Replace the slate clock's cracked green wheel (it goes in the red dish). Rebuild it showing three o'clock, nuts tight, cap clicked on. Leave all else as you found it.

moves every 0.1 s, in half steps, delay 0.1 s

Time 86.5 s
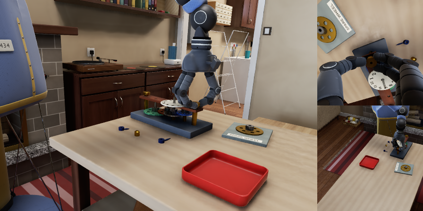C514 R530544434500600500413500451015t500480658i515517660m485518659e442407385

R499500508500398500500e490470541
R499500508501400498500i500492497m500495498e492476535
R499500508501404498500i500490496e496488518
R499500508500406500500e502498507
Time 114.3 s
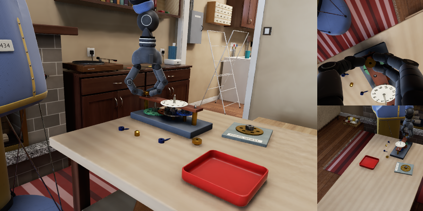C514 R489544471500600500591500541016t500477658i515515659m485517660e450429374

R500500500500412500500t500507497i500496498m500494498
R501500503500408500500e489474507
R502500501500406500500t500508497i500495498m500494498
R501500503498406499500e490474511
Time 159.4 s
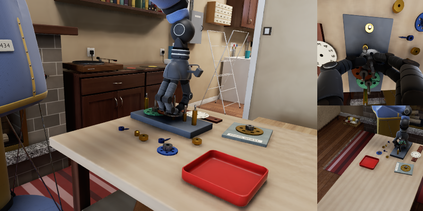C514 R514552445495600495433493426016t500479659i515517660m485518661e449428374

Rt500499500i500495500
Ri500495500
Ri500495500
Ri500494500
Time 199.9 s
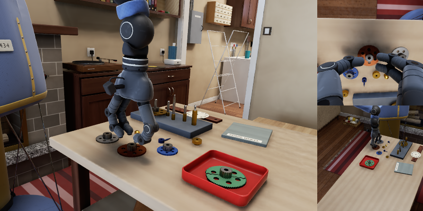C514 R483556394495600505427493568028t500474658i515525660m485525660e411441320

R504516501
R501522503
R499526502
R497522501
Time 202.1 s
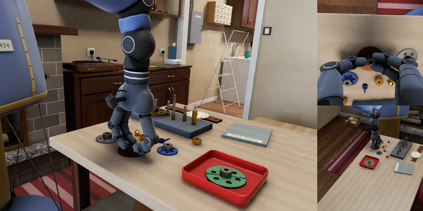C514 R484563394495600505427493568012t500481658i515514660m485515659e413445320

R502468513500494500500e499476508
R507458524500484500500t500506498i500495498m500495498e508466520
R517446547499468497500e521458535
R527442569499452497500t500507497i500495498m500494498e538452554
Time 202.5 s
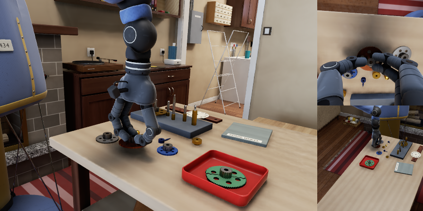C514 R485557397495600505423493564011t500481658i515514659m485515660e413440322

R532442583498442499500i500494497m500493497e548448568
R533446586498438499500e550450575
R534452589498434499500t500508496i500493497m500492497e548452579
R535454593501434498500e543434594
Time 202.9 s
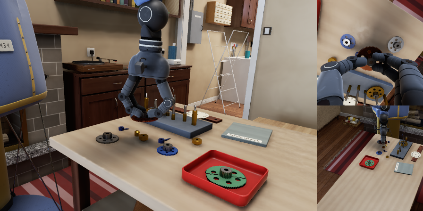C514 R492544413495600501404494527010t500482658i515514660m485515660e424429337

R534460595500432500500e535422604
R537462594498432499500e535436604
R538468596498432499500e537456600
R539476594500430500500e535466599
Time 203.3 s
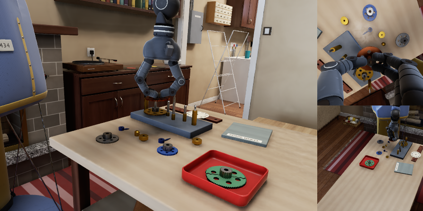C514 R501535434495600498403494474010t500482658i515514660m485514660e433415360

R534488589499434502500e532476594
R529500578499444502500e535498574
R517518553500464500500e530516540
R508534524501482498500e520520516
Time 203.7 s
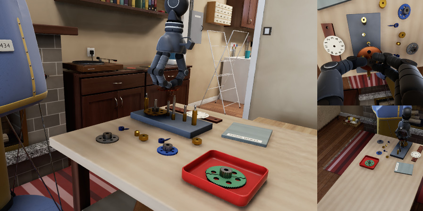C514 R509532453495600495427492432010t500482658i515514660m485514660e442410381

R502540507
R497536503
R497520501
R497506501500500500500
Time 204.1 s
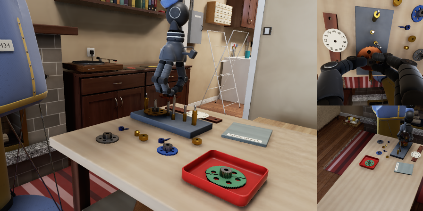C514 R510540456496600495433493426010t500482658i515514660m485514660e446415383

hold
hold
hold
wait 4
R495506502501500504500
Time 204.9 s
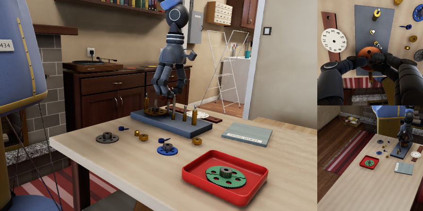C514 R510540456495600495433493426010t500482658i515514660m485514660e446415383

R493512502499500508500
R497514501
R499512502
R497512501
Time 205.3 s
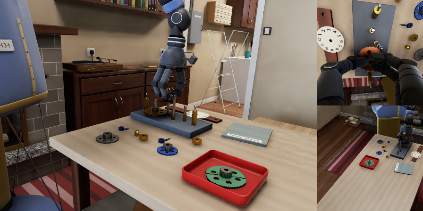C514 R510543456492599494434490426010t500482658i515514660m485514660e448417384

R497514501
R499520502
R499522502
R499522502
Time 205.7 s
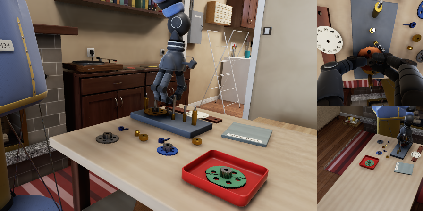C514 R509547455492599494434490426010t500482658i515514660m485514660e449419384

R497522501
R497522503
R499522504
R499518502
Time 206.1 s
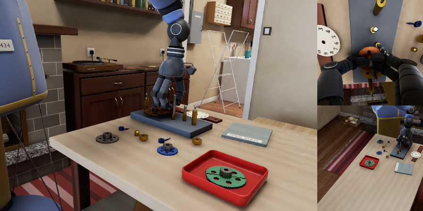C514 R509551455492599494434490426010t500482658i515514660m485514660e450422383

R499510502
hold
R497502501
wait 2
Rt500504498i500496498m500496498
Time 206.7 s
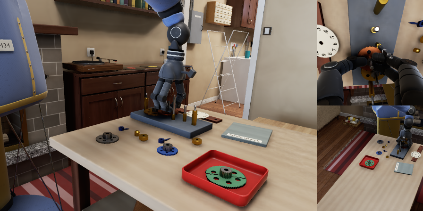C514 R509554455492600494434490426010t500481658i515514660m485514660e451424383

Rt500499500i500499500m500499500
Rt500498500i500502500m500501500
Rt500497500i500503500m500503500
Rt500497500i500504500m500505500
Rt500493500i500510500m500510500
Rt500492501
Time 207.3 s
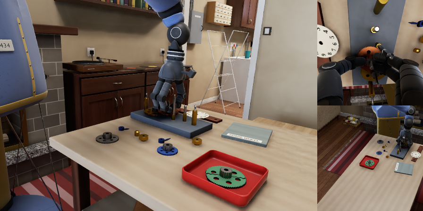C514 R509554455492600494434490426016t500479658i515516660m485517661e451424383

Rt500492501i500506500m500505500
hold
hold
hold
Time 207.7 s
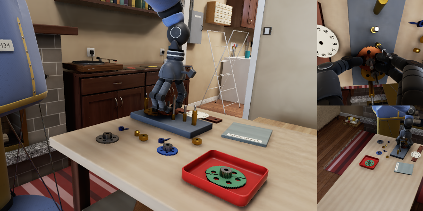C514 R509554455492600495434491426032t500470658i515524660m485525661e451424383

Rt500499501
R499498502t500500501
R499490502t500501501
R497478503t500502500
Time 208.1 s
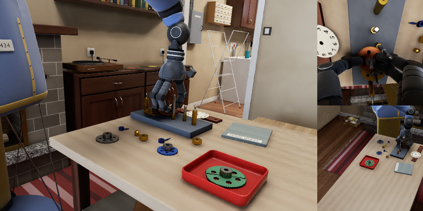C514 R510553455492600495434490426032t500470659i515525660m485525661e451424383

R497466503t500504500e488474504
R497460501
R494456498
R484462486
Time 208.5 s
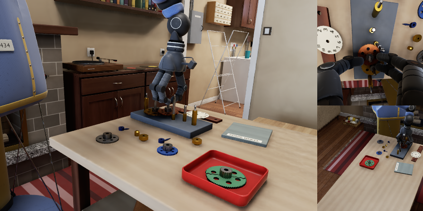C514 R509545455492600494434491426029t500473659i515525660m485525661e449419383

R465474466
R448488450
R437502439501502498500
R432512434e453494424
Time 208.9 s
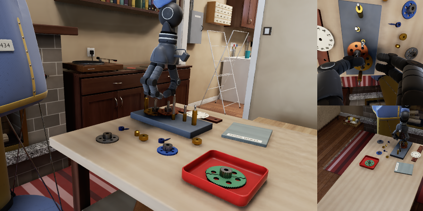C514 R502540448492600495433491426028t500474659i515525660m485525661e442415375

R430516433
R432518435498500499500
R432524434
R432528435500502500500
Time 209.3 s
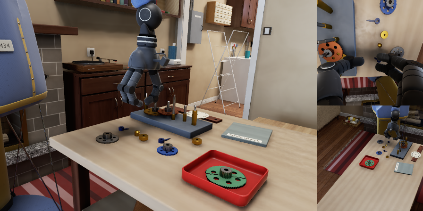C514 R485544431494600495433492426028t500474659i515525660m485525661e432415357

R434530436500502500500e451512429
R437530439e453512436
R443530446498500499500e457516442
R455530459e467518454
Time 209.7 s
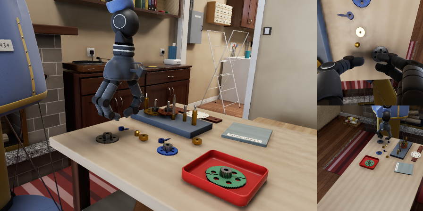C514 R471551417495600495432493427028t500474659i515525660m485525661e421418341

R471526473e479516469
R486520486500502500500e489510483
R492508497e493504491
hold
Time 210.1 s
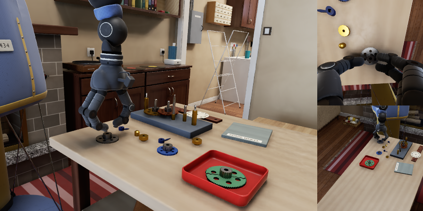C514 R466556411495600495432493427028t500474659i515525660m485525661e416422334

hold
hold
hold
R499510504
R496522505500498500500
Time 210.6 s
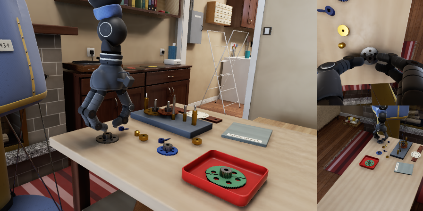C514 R465556411495600495431493428028t500474659i515525660m485525661e416422334

R497528503
R499528504
R499524504
R497516501
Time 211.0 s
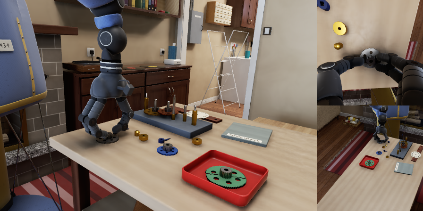C514 R465562412495600495432493427028t500474659i515525660m485525661e419426334

hold
R497502501
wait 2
Rt500503500i500496500m500495500
Rt500504500i500495500m500494500
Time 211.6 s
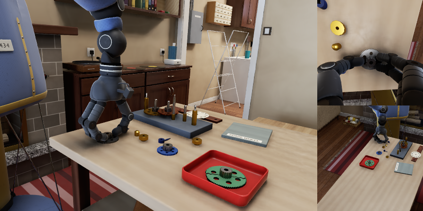C514 R465563412495600495432493427028t500474659i515525660m485525661e419427334

Rt500504500i500495500
Rt500504500i500495500m500494500
Ri500495500m500494500
Rt500503500i500495500m500499499
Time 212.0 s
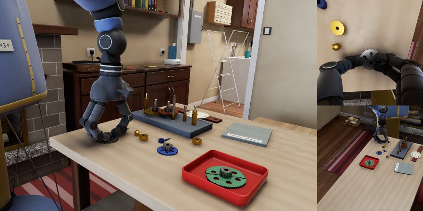C514 R465563412495600495432493427018t500478659i515519660m485519661e419427334

Rt500499500i500495500
Ri500495500
Ri500495500
Ri500494500
